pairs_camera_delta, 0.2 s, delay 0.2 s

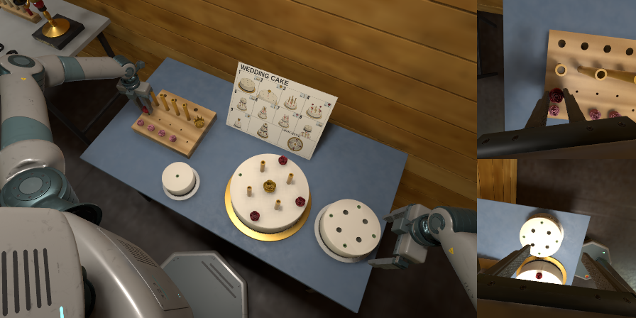R 401 228 786, -9 38 92, -48 79 -38, 128. L -420 -227 1272, 3 44 90, 97 20 -14, 34. Base. Camera 1116, -3 -44 -90

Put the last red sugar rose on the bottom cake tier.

R: position x=+0 y=+0 z=+0 rotation rx=+0.1 ry=+0.0 rz=+0.0 | L: position x=+55 y=+8 z=-85 rotation rx=+0.0 ry=+0.5 rz=+1.5 grip=-4 | base forward=+0 left=+0 turn_left=+0.0
